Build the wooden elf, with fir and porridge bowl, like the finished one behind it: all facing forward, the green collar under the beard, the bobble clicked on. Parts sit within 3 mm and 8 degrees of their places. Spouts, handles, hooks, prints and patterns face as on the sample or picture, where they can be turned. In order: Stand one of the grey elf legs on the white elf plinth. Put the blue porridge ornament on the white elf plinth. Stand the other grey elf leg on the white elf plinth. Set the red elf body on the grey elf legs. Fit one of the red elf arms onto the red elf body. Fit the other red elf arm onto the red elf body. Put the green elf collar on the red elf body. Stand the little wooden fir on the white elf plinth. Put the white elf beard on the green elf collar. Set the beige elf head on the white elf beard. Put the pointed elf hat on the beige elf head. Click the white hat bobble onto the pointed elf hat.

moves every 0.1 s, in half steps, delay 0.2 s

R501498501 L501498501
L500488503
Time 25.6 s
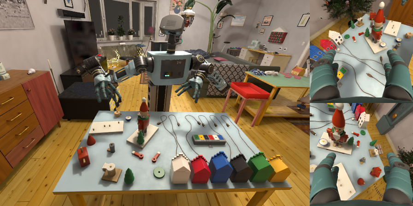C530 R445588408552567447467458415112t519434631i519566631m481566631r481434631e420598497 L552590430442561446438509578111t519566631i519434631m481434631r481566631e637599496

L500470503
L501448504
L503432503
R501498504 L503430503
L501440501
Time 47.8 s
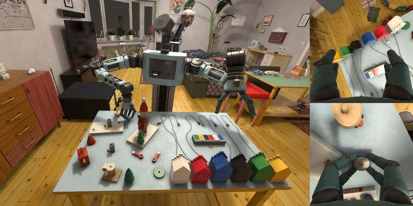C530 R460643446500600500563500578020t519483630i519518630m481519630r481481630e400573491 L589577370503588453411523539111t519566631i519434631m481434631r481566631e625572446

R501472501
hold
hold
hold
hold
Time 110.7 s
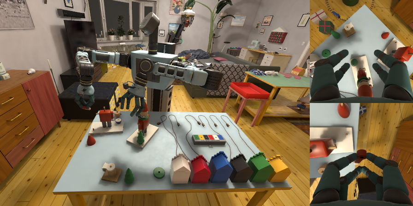C530 R402611424481598490405479475014t518486630i519516630m481506630r481496630e380553499 L471593390466590474432495573056t519536631i519463631m481463631r481536631e566553399

R501514499468434492500 L400526590497548497500e403502491
R502516496469432488500 L399526591499546499500e400504496
R500516494469432485500 L399530591499546499500e395504503
R500516494469432482500 L402540588497542500500
R500516494472434480500 L408554580497538500500
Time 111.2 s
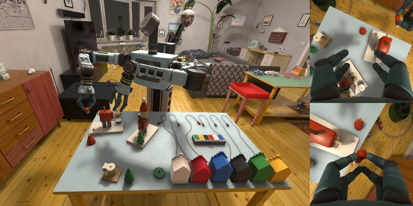C530 R403614422500592462426474438014t518486630i519516630m481506630r481496630e376559515 L449599409461591485460498592056t519536631i519463631m481463631r481536631e544554397

R502516493474434478500 L424574562497532500500
R500516492477434475500 L442586541499526501500
R500516489479434473500 L464588520
R502516487481432471500 L480576508
R505516487484432469500 L492558500
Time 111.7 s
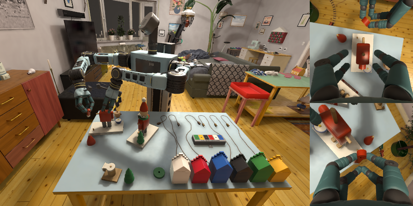C530 R403618420536581455458471414014t518486630i519516630m481506630r481496630e376564521 L433614422460591493482500598056t519536631i519463631m481463631r481536631e527560400

R507518487487432469500 L496542498
R509518486489434469500
R512520486492436469500i501456465e525536393 L500510500
R516518488496444473500
R520516489499454479500
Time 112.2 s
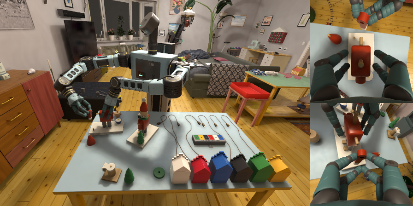C530 R404622418572565476497468405014t518486630i519516630m481506630r481496630e378572506 L431622422459591493482500598056t519536631i519463631m481463631r481536631e526564401

R527512496499472487500
R531506501 L504498502
R525502503
hold
hold
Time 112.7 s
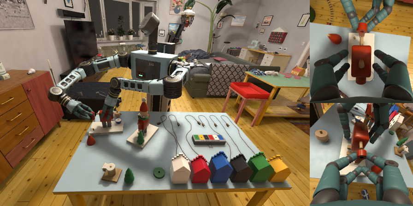C530 R410624417582557491513467407014t518486630i519516630m481506630r481496630e382576495 L431623422459591493482500598056t519536631i519463631m481463631r481536631e526564401

hold
hold
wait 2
R504498502 L506500500
hold
hold
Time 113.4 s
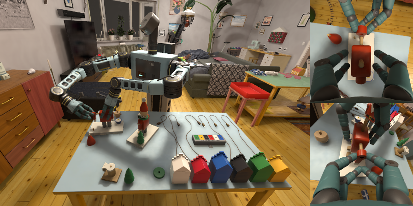C530 R410624417581557491513467406014t518486630i519516630m481506630r481496630e382576495 L431623422459591493482500598056t519536631i519463631m481463631r481536631e526564401

L503498500
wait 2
R504500502499498499500 Lt500495500i500505500m500505500r500495500
Rt500526487i501456465
R504502502 L501500501t500495500i500505500m500505500r500495500
Lt500495500i500505500m500505500r500495500
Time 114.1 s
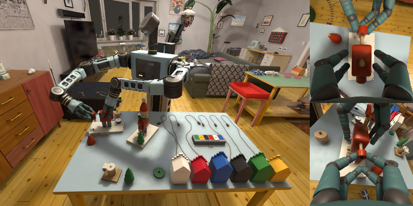C530 R410624417582557491513467407014t518486630i519516630m481506630r481496630e382576495 L431623421459591493482500598052t519534631i519465631m481465631r481534631e526564400

Lt500495500i500505500m500505500r500495500
Lt500495500i500505500m500505500r500495500
Rt500527486i501457466 Lt500495500i500505500m500505500r500495500
Lt500501500i500505500m500505500r500495500
Lt500499500i500501500m500501500r500499500
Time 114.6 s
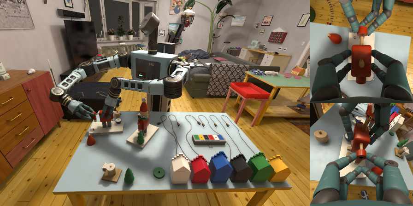C530 R410625417582557491513466407014t518485630i519515630m481506630r481496630e382576495 L431623422459591493482500598039t519527631i519472631m481472631r481527631e526565401

Lt500487497i500519495m500519495r500482495
Lt500474491i500535485m500535485r500464484
R503498500501498499500 Lt500468484i500545473m500546473r500454472
R504496499504492502500 Lt500469485r500456473
R510496499504490502500 Li500545473
R514496500 Lr500457474
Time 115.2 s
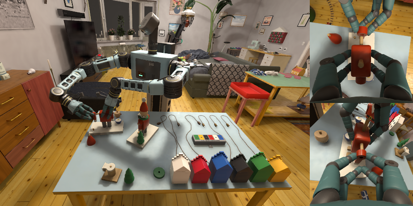C530 R410625417582556492514467407014t518485630i519515630m481506630r481496630e383576494 L431623422459591493482500598033t519524630i519474631m481474631r481524631e526565401

R520498503 L500498500
R521498505
R518500505i501457466
R514498503i501457466 L500500500500500500500
Ri501457466
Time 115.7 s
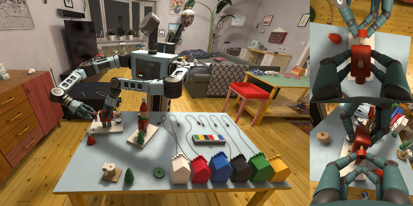C530 R413625417582557496518468407014t518485630i519515630m481506630r481496630e383576493 L431623422459591493482500598033t519524630i519474631m481474631r481524630e526565401

Ri501457466
Ri501457466
Ri501457466
Ri501457466
R511498503i501457466
R517498503
R521500505 L497498500
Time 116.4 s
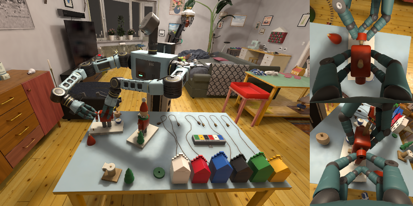C530 R414625417582557496518468407014t518485630i519515630m481506630r481496630e383576493 L431623422459591493483500598033t519524630i519474631m481474631r481524630e526565401

R524498505
hold
hold
R507500502i501458467
R504500502i501458467 L500500500
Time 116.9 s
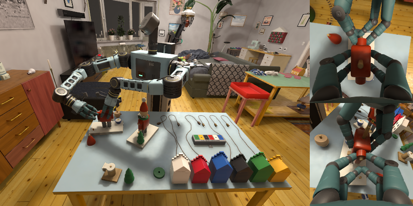C530 R416625418582557496518468407014t518485630i519515630m481506630r481496630e382576494 L431623422459591493483500598033t519524630i519474631m481474631r481524630e525564401

Ri501458467
Ri501458466
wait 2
Rt500515494i501475487m500477486r500523485 Lt500484495i500526490m500526490r500476491
R504498502t500501500i500500501m500499500r500499500 L501498499t500499500i500499500m500501500r500501500
Rt500498500i500502500m500502500r500498500 Lt500502500i500498500m500498500r500502500
Rt500496500i500504500m500504500r500496500 Lt500504500i500496500m500496500r500504500
Rt500490500i500510500m500516500r500485500 Lt500510500i500491500m500490500r500511500
Rt500486500i500516500m500518500r500480500 Lt500523500i500480500m500480500r500523500
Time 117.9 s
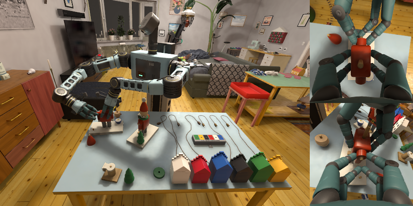C530 R416625418582557496518468407019t518483631i519518630m481508631r481493631e383576494 L431623422459591493483500598038t519526630i519472631m481472631r481527631e526564401

Rt500492500m500515500 Lt500518501i500483500m500483500r500519500
Rt500498500i500504501m500509500r500490500 Li500489500m500490500r500511500
Ri500497501 Lt500502500
hold
Ri500497500
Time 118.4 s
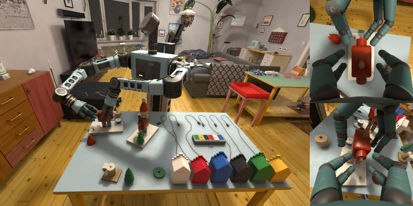C530 R416625418582557496518468407044t518471631i519531631m481526631r481474631e383576494 L431623421459591493482500598077t519547631i519454631m481454631r481546631e525565401

Rr500499500
hold
R501498501
R492496500 L504488502
R475490499 L507470502
R452476502498500507500 L517444498
R429458507497500520500e493464504 L533418488
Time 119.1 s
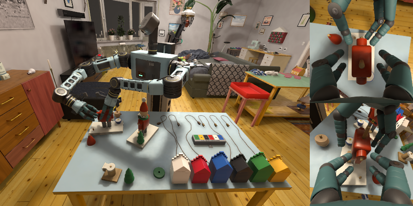C530 R415624417582557496518468407040t518472631i519528631m481527631r481473631e383576493 L431621421459591493482500598077t519547631i519453631m481454632r481547631e526564401

R412438515491500537500e483446519 L554412467500502497500
R403424520487498553500e478430532 L578430442502502493500
R405416525484498565500e478428546 L594456422503502489500
R410416525483498569500e482430551 L603478408503502486500
R415416526481498573500 L605490402502504484500
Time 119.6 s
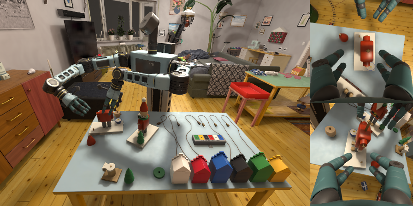C530 R398614420568573493525468409040t518472631i519528631m481527631r481473631e379565499 L440607415461592494483500599077t519547631i519453631m481454632r481547631e538558398

R419420528481498573500 L607496401502504484500
R422420528481498573500 L607500401502504484500
R422420528481498573500 L606500399502502482500
R419420528481498573500 L606502399502502482500
R416418528480498572500 L606502399502504482500
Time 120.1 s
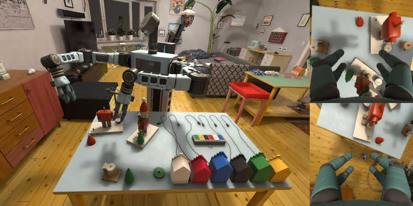C530 R378598425522596481542473413040t518472631i519528631m481527631r481473631e377554512 L462605395470595496486500599077t519547631i519453631m481454632r481547631e557557397

R417422526483498566500 L605508402502504482500
R424428525485498556500 L605518402502504482500
R437442521489498544500 L601534406502502482500
R454458516494500528500 L598550409500502483500
R471474511495500515500 L593566412499502482500
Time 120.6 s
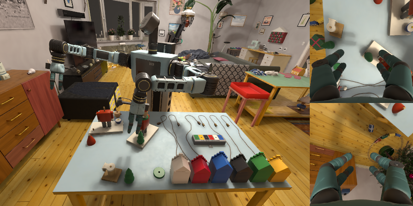C530 R360581430477592468554485417040t518472631i519528631m481527631r481473631e376552522 L484607374482598499488499599077t519547631i519453631m481454632r481547631e567559399

R486486505 L590578417500504483500
L585588421500504483500
L581594425499504484500
L572592434499502487500
L559590446499502490500e482524495
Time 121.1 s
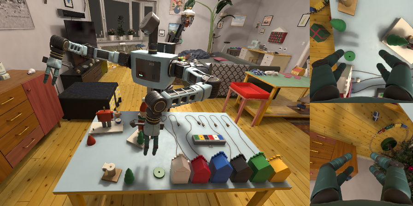C530 R354577431469588466555488418040t518472631i519528631m481527631r481473631e376551523 L503622356494600501491499600077t519547631i519453631m481454632r481547631e569564400

Re502494496 L542578466499500493500
L523562481
L510542493
R503498503
L501508501
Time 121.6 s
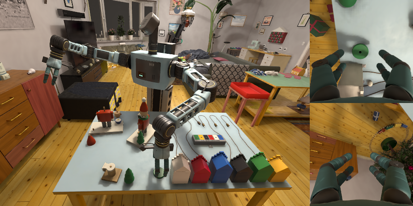C530 R354577431468588466555488418040t518472631i519528631m481527631r481473631e377551523 L513639346500600501491499600077t519547631i519453631m481454632r481547631e567568399

hold
hold
L501520501t500494500i500505500m500505500r500494500
L501538501t500488500i500511500m500511500r500488500
L501550501t500488500i500511500r500488500
L501544501t500488500i500511500m500511500r500488500
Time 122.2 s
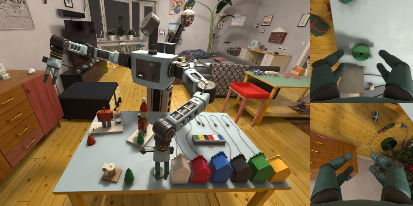C530 R354577431469588466555488418040t518472631i519528631m481527631r481473631e377551523 L513643346500600500491500600072t519544631i519455631m481456632r481544631e566570399

L501528501t500488500i500512500m500511500r500488500
Lt500489500i500512500m500512500r500488500
Lt500495500i500510500m500511500r500495500
L501506501t500497500i500506500m500506500r500494500
Lt500500499i500500499m500506500r500499500
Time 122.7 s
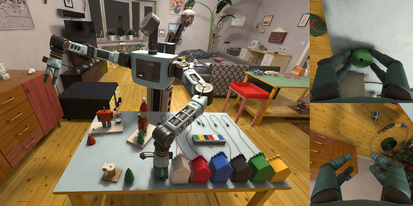C530 R354577432469588465555487418040t518472631i519528631m481527631r481473631e377551523 L513649346500600500491500600037t519525631i519471632m481471632r481527631e565572399

Lt500490497i500515496m500515496r500484496
Lt500481494i500529490m500528490r500472490
Lt500477492i500535485m500535485r500466485
Lt500480492i500533486m500532487r500469486
Lt500482494i500530489m500529489r500472489
Lt500484495i500528490m500527490r500474490
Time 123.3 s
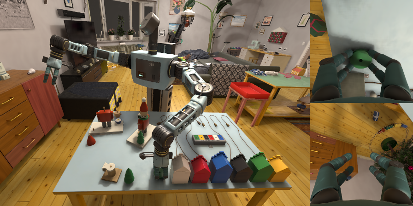C530 R354577431469588466555487418040t518472631i519528631m481527631r481473631e377551523 L513649346500600500491500600033t519522630i519473631m481474631r481524631e564572399

Lt499485495i500526491m500525491r500475491
Lt499486495i500525491m500524491r500476491
Li500525492m500524492r500477492
Lt500486496i500524492m500523492
L501504501i500525492m500524492
L501494501
L501480501
L501454501
L503428503t500488496i500523492m500522493r500478492
L503410503t500491497i500515495m500515495r500485495
L501394501t500512504i500485505m500486505r500515506
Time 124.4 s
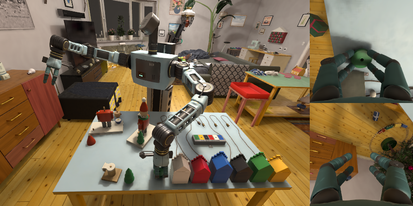C530 R354577431469589466555488418040t518472631i519528631m481527631r481473631e377551523 L513644346500600500491500600009t519513628i519488628m481487628r481511627e566570399

L501396501
L501418501r500515505
L501454501
hold
hold
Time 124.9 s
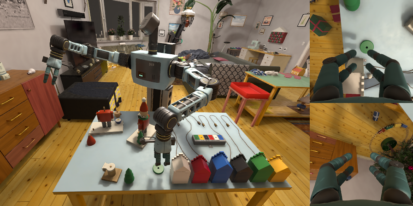C530 R354577431469588466555488418040t518472631i519528631m481527631r481473631e377551523 L513625346500600500491500600027t519522631i519479631m481479631r481521631e569563400

L501498501
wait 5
Lt500501500i500499500m500498500r500502500
Lt500513500i500487500m500487500r500513500
Lt500524500i500476500m500476500r500524500
hold
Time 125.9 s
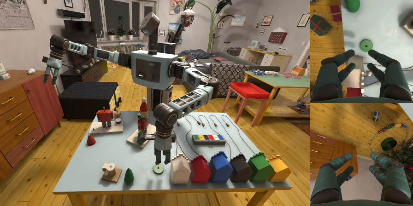C530 R354577431469588466555488418040t518472631i519528631m481527631r481473631e377551523 L513624346500600500491500600031t519524631i519476631m481476631r481524631e568563400

hold
hold
hold
hold
hold
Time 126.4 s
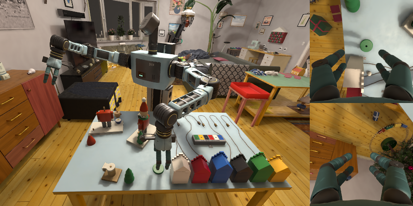C530 R354577431469588466555488418040t518472631i519528631m481527631r481473631e377551523 L513624346500600500491500600077t519547631i519453631m481453631r481547631e568563399

hold
L500500503
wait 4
Lt500504501i500496501m500496501r500504501
Lt500510501i500490501m500490501r500510501
Lt500515500i500485500m500484500r500516500
Lt500514499i500485499m500485499r500515499
hold
hold
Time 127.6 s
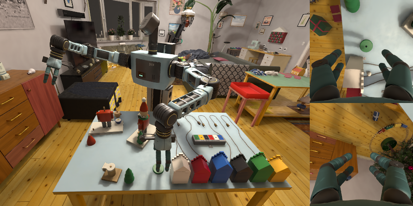C530 R354577431469588466555488418040t518472631i519528631m481527631r481473631e377551523 L513624346500600500491500600101t519560632i519442632m481441632r481559632e568563399

Li500498500m500498500r500502500
hold
L500502503t500493500i500508500m500508500r500492500
L500514506t500487500i500513500m500513500r500488500
L500532511t500488500i500512500m500512500r500489500
L500558517t500488500i500512500m500511500r500489500
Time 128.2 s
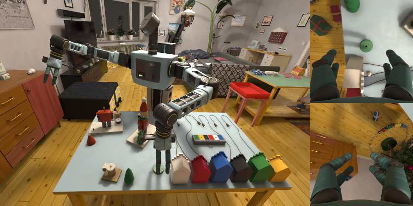C530 R354577431469588466555488418040t518472631i519528631m481527631r481473631e377551523 L513625346500600500491500600101t519558631i519441631m481441631r481559632e568563399

L499576523t500488496i500512498m500512499r500489499
L499582523t500488491i500512493m500512494r500489497
L498574521t500483484i500513487m500512488r500489490
L500558517t500494492i500515485m500515484r500484484
L500540511t498495493i500505492m500505492r500489487
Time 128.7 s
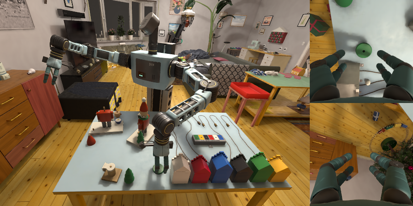C530 R354577431469588466555488418040t518472631i519528631m481527631r481473631e377551523 L512639350500600500491500600061t520537622i519460625m481459626r481543628e569569400

L501522507t499497496i500505494m500505494r500495493
Lt500499499i500499500m500500499r500501499
Lt500496499i500508497m500508497r500495499
Lt499499500i500501500m500501500r500499500
Lt499496498i500506498m500506499r500494498
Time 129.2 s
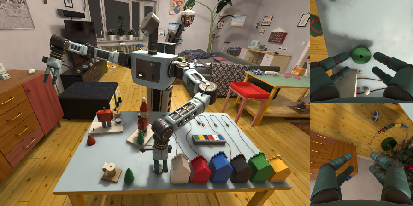C530 R354577431469588466555488418040t518472631i519528631m481527631r481473631e377551523 L512645351500600500491500600044t519530616i519470616m481470616r481531617e569571400

Lt500493497i500509497m500509497r500490496
L501512501t500493497i500510496m500510496r500489496
L501532501t500503500i500497500m500497499r500503499
L501544501i500493501
L501546501t500505501
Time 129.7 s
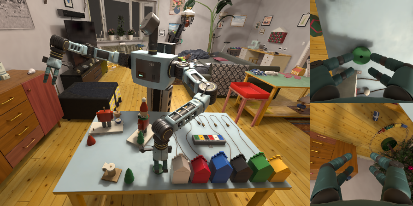C530 R354577431469588466555488418040t518472631i519528631m481527631r481473631e377551523 L512647351500600500491500600030t519525613i519478613m481477613r481523613e568571400

L503534500m500497500
L501518501
L501506501
Li500499500m500499500
hold
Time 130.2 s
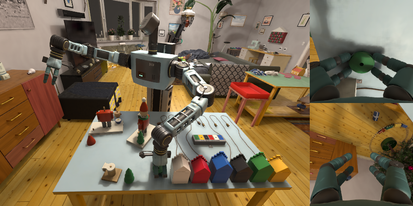C530 R354577431469588466555488418040t518472631i519528631m481527631r481473631e377551523 L512653351500600500491500600042t519530614i519471614m481471614r481529614e567574400

hold
Lt500497497i500503497m500503497r500497497
L501502501
Lt500497497
Lt500500501i500499500m500500499r500498497
Lt500499499i500502499m500502499r500498499
Lt500496499i500506498m500506498r500494499
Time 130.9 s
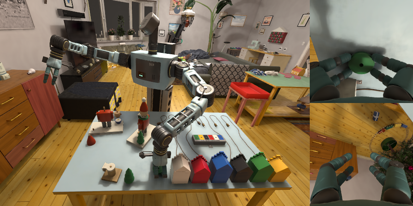C530 R354577431469589466555488418040t518472631i519528631m481527631r481473631e377551523 L512654351500600500491500600037t519527611i519473611m481473611r481527611e567574400

Lt500493496i500510495m500510496r500492497
Li500510496r500491497
Lt500494497
Lt500495498
L501498501
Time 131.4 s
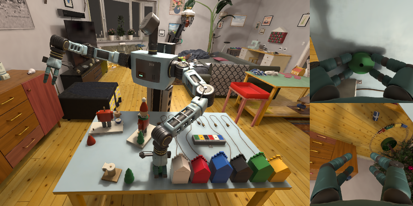C530 R354577431469588466555488418040t518472631i519528631m481527631r481473631e377551523 L512653351500600500491500600034t519525610i519475611m481475611r481525611e567574400

L501490501t500498500i500505498m500505498r500496498
L501478501t500500501i500503499m500503499r500498499
L501458501
L501438501t500498500i500503499m500503499
L501416501t500496496i500505496m500505496r500495496
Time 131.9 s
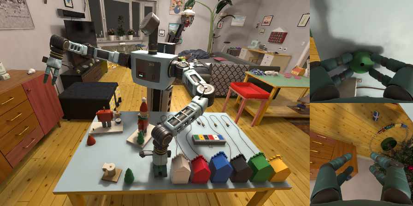C530 R354577431469588466555488418040t518472631i519528631m481527631r481473631e377551523 L512650351500600500491500600031t519525611i519477610m481477610r481524610e568573400

L501406501t500495496i500505496m500505496r500494496
L501420501t500495500i500505500m500505500r500495500
L501452501r500497502
Lt500497502i500503502m500503502r500497502
Lt500495500i500504501m500504501r500496501
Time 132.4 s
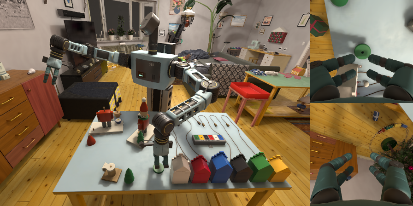C530 R354577431469588466555488418040t518472631i519528631m481527631r481473631e377551523 L512635351500600500491500600020t519519608i519482608m481482608r481518608e571567400

Lt500495500i500505500m500505500r500495500
Lt500495500i500505500m500505500r500495500
Lt500495500i500505500m500505500r500495500
Lt500495500i500505500m500505500r500495500
Lt500495500i500505500m500505500r500495500
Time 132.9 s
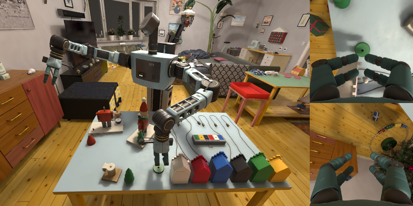C530 R354577431469588466555488418040t518472631i519528631m481527631r481473631e377551523 L512634351500600500491500600008t519512609i519488609m481488609r481512609e571567400

Lt500495500i500505500m500505500r500495500
Lt500499499i500501499m500501499r500499499
L501498501t500497498i500504497m500504497r500495497
Lt500498498i500503498m500503498r500497498
Lt500498499
hold
Lt500503501i500498501m500498501r500502501
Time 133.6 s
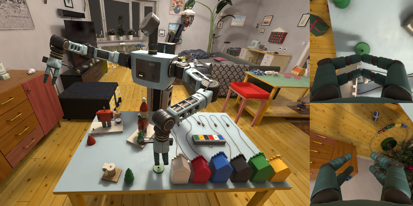C530 R354577431469588466555488418040t518472631i519528631m481527631r481473631e377551523 L512634351500600500491500600000t519506609i519494609m481494609r481506609e571567400

Lt500513504i500488504m500488504r500512504
Lt500517505i500479505m500479505r500521505
Lt500519504i500480504m500480504r500520504
hold
Lt500507500m500493500r500507500
Li500497500
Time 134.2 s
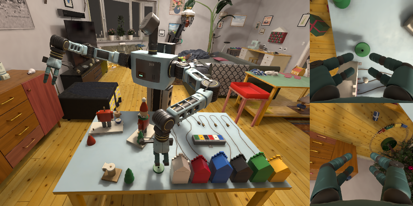C530 R354577431469588466555488418040t518472631i519528631m481527631r481473631e377551523 L512634351500600500491500600037t519527614i519473614m481474614r481527614e571567400

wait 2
Lt500501501i500499501m500499501r500501501
Lt500507508i500492508m500492508r500508508
Lt500520515i500479515m500480515r500520515
Lt500527515i500472516m500472516r500528516
Lt500526509i500472510m500472510r500528510
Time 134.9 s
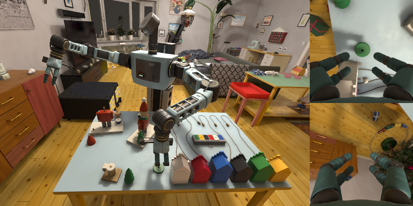C530 R354577431469588466555488418040t518472631i519528631m481527631r481473631e377551523 L512634351500600500491500600060t519539623i519462622m481462621r481538621e571567400

hold
Lt500508500i500491500
hold
Lm500499500
L503506503t500490500i500509500m500509500r500491500
L501520504t500488500i500512500m500512500r500488500
